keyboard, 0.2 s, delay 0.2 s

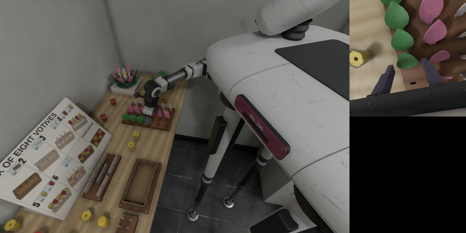R -151 706 634, -20 98 4, 21 0 98, 57. Base. Camera 768, 0 74 67, 100 0 0

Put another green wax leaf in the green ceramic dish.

> a2 f7 x14
